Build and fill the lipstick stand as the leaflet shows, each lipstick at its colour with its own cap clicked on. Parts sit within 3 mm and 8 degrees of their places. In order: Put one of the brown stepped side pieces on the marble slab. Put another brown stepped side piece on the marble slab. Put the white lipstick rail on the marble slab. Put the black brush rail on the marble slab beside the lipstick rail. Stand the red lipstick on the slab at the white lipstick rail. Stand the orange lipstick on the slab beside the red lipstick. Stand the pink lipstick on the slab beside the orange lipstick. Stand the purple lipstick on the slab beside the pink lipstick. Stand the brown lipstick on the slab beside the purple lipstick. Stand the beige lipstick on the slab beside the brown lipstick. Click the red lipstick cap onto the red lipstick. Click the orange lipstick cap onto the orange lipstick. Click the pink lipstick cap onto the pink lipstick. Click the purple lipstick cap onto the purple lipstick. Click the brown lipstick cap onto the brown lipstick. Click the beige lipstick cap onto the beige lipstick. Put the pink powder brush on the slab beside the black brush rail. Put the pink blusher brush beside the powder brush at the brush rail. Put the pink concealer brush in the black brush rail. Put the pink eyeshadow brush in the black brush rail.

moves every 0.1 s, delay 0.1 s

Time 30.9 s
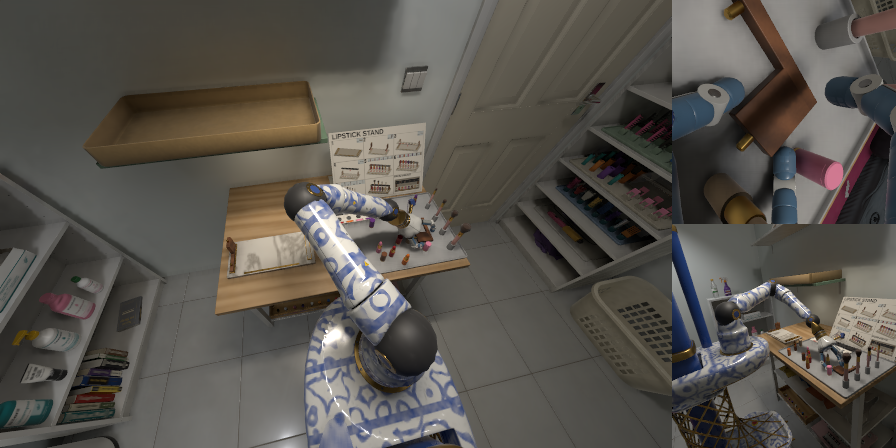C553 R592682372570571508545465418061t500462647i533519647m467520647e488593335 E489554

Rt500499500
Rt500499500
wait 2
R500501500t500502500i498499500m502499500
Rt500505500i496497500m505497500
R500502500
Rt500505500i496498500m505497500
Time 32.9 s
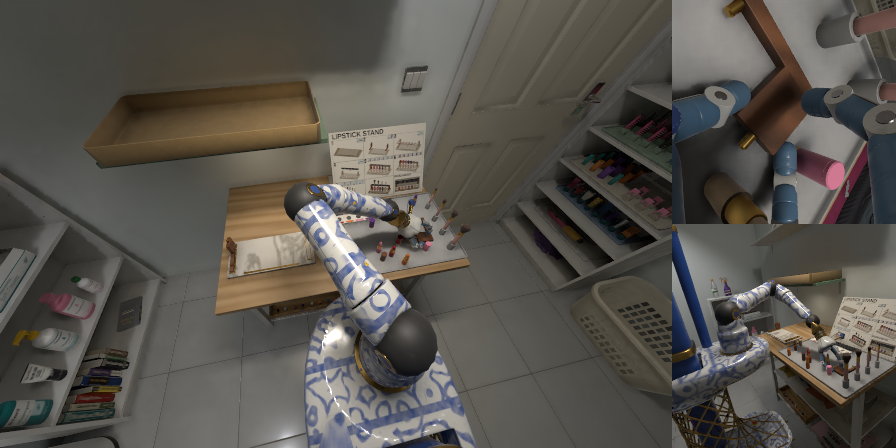C553 R592682372570571508545465418042t500466647i518510647m471518647e488593335 E489554

Ri496498500
Ri496498500
Ri496498500
Ri496497500
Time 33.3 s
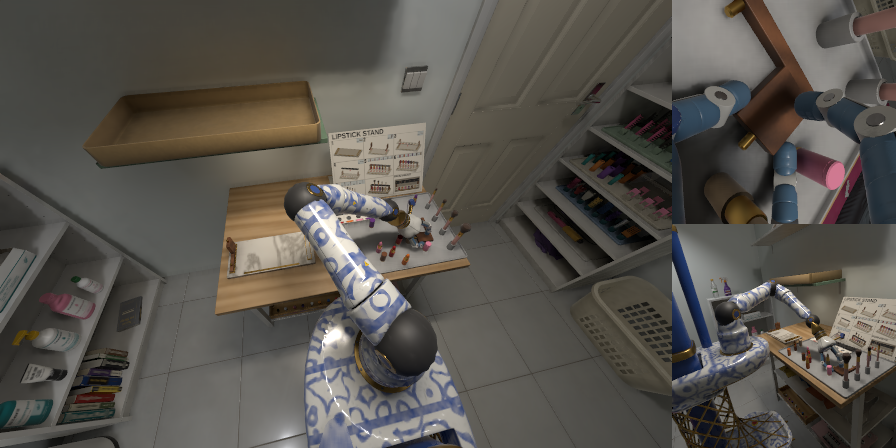C553 R592682372570571508545465418039t500466647i514508647m471518647e488593335 E489554

Ri496497500
Ri495497500
Ri495498500
Ri495498500
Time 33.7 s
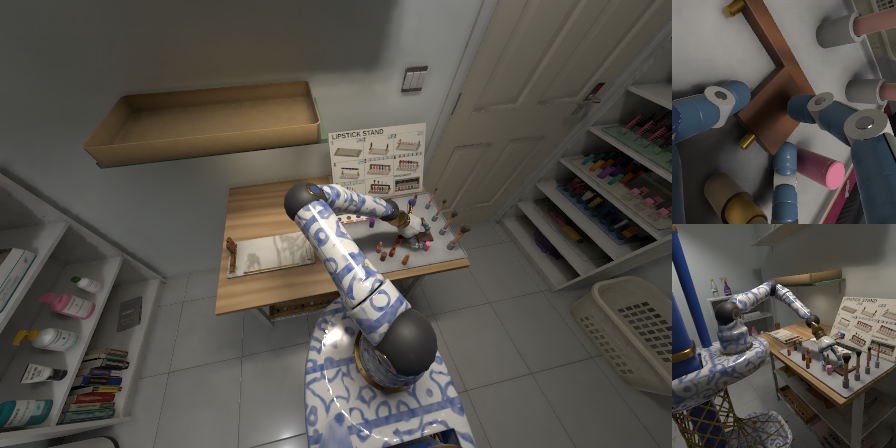C553 R592682372570571508545465418035t500466647i509505647m471518647e488593335 E489554

Rt500501500i498499499m501498499
Rt500504499i496497497m506496498
Rt500508498i493496494m510493496
Rt500510497i491495494m512492496
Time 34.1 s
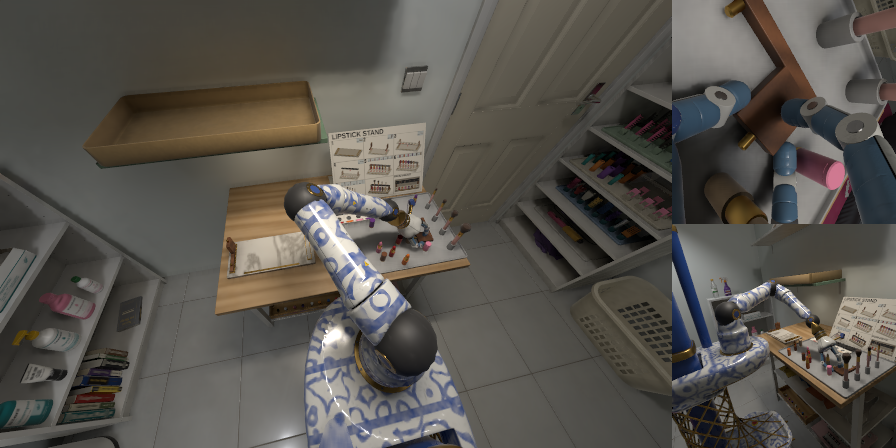C553 R592682372570571508545465418029t500468646i503502644m473517646e488593335 E489554

Rt500504499i498499499m505495499
R500498500t500503499i503501502m502495499
R500496500m501494499
R500494500
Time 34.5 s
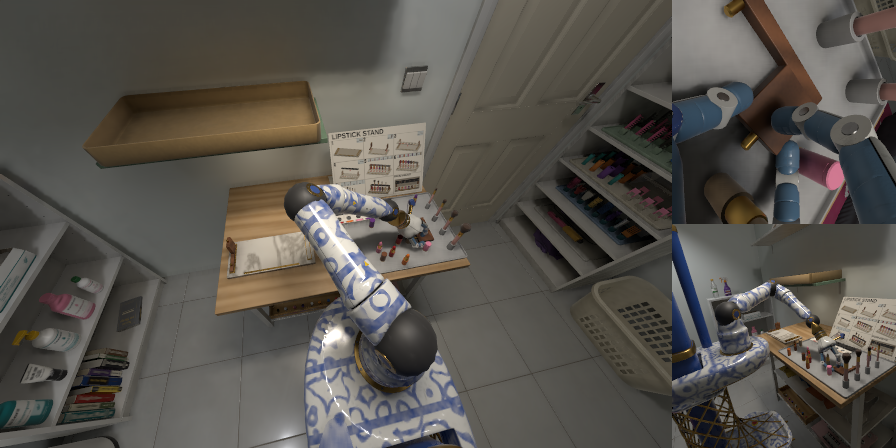C553 R592682372570571508545465418027t500468646i501500643m474518646e488593335 E489554

R500492500m503495499
R500489500
R500488500
R500492500
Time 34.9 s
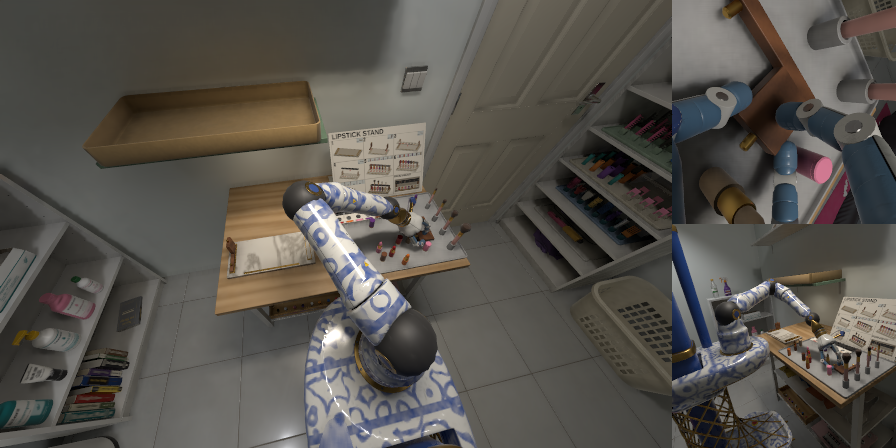C553 R592678372570571508545465418029t500468646i503501644m473517647e487590334 E489554

hold
hold
hold
R500494500
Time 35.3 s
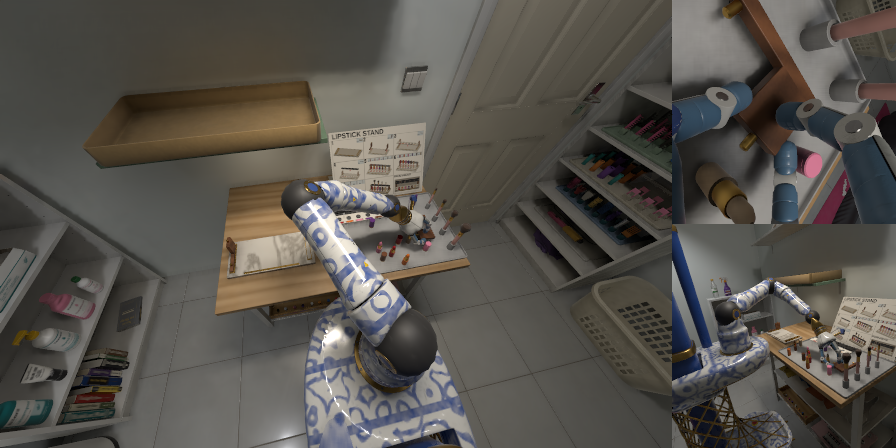C553 R592677372570571508545465418029t500468646i503501644m473517647e487590334 E489554

R500488500
R500481500501501500500
R500478500503502500500
R500483500507505501500
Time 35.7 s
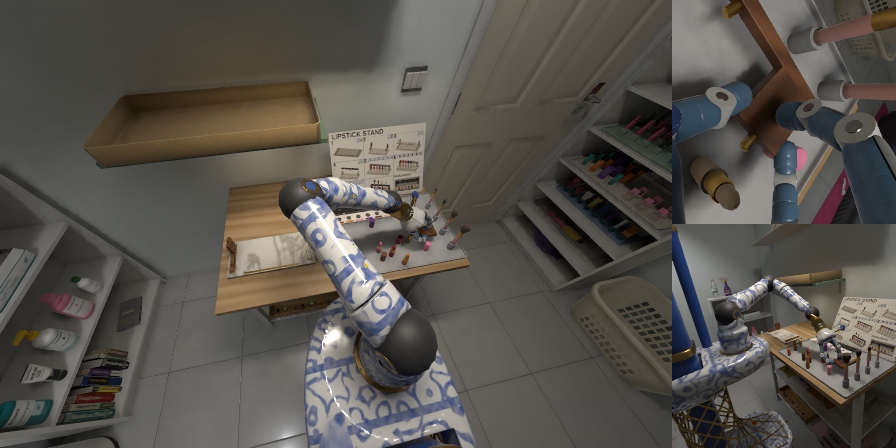C553 R592670372570571509544466417029t500468646i503501644m473517647e486585331 E489554

R500489501510507502500
R499493501511508503500
R499493501511509503500
R499493501511509503500
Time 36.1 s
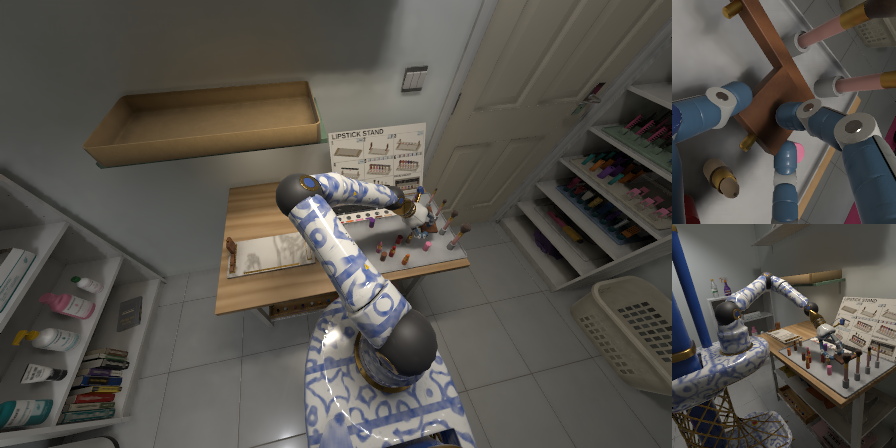C553 R592666373569572512535482408029t500468646i503501644m473517647e486582330 E489554

R498494502511508503500
R497495503511508504500
R497495503511509504500
R497495503511509504500
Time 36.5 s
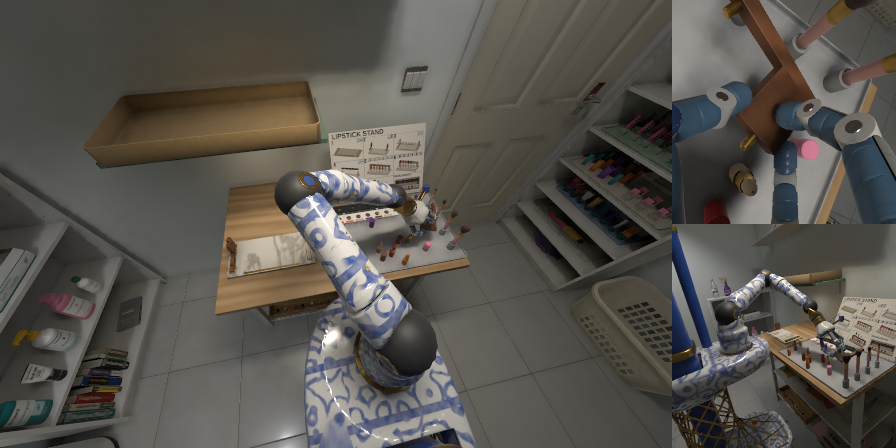C553 R590663374566573516521502402029t500468646i503501644m473517647e487579329 E489554

R497495504511508504500
R497496504510508504500
R497497504510509504500
R496497504511509504500
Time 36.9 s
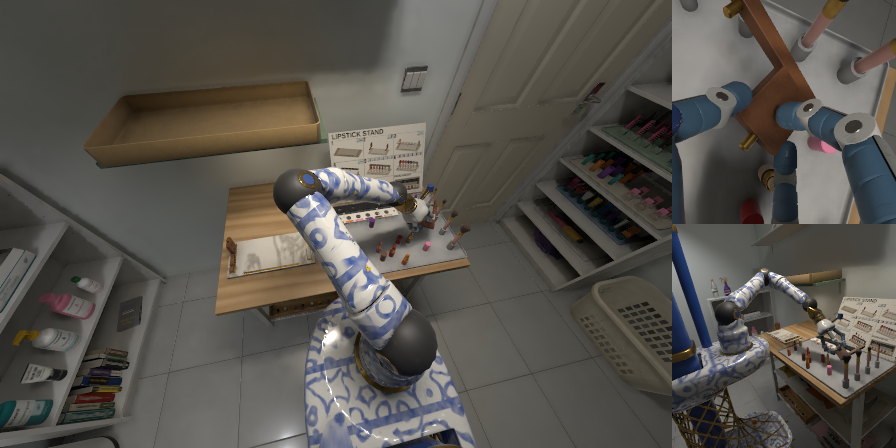C553 R589662376565574519510516402029t500468646i503501644m473517647e487577328 E489554

R496498504511509504500
R496499504510509504500
R496499505510509504500
R496499505510509505500
